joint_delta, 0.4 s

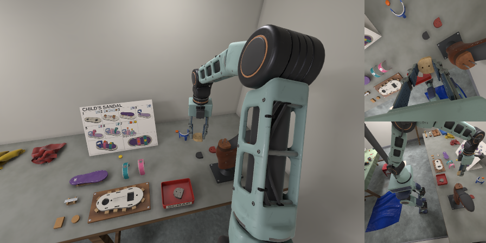R joints 27 32 26 93 -15 59 18, 544 -78 264, 0 0 -100, -27 -96 0, 45. Torso joints 412. Base. Camera 5 117 782, 77 -17 -61, -22 -98 0

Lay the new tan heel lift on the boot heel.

R613442528498522564295491 B500500500
